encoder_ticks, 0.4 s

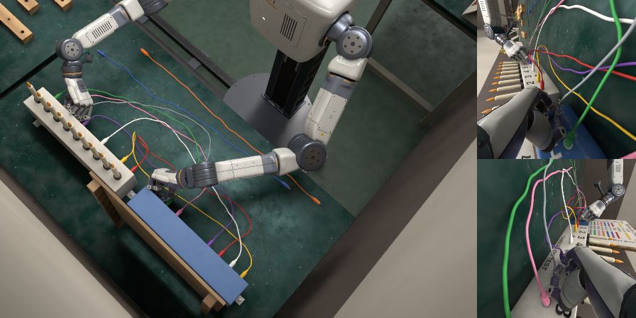R joints 47 35 -28 54 91 -61 -129, 730 -331 47, 75 4 -66, -10 99 -6, 1, tips 21 35 106, 18 58 108, 6 45 63, -10 43 56, -22 42 51. L joints 52 18 -50 68 62 -47 -86, 727 55 48, 72 1 -69, 9 99 12, 1, tips 21 -35 106, 18 -57 108, 6 -46 63, -10 -43 56, -22 -42 50. Torso joints 635. Base. Camera 933 434 1490, -31 -18 -93, -68 73 9
2580,2449,1733,2657,3087,1356,582,1,21,35,106,18,58,108,6,45,63,-10,43,56,-22,42,51,2634,2257,1484,2819,2759,1513,1069,1,21,-35,106,18,-57,108,6,-46,63,-10,-43,56,-22,-42,50,635,0,0,2048

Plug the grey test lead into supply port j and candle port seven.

2563,2472,1737,2712,3083,1357,620,4,21,33,106,18,60,108,6,45,63,-11,42,56,-22,42,51,2632,2275,1486,2872,2739,1494,1112,5,21,-33,107,18,-59,108,6,-45,63,-11,-42,56,-22,-42,50,635,0,0,2048
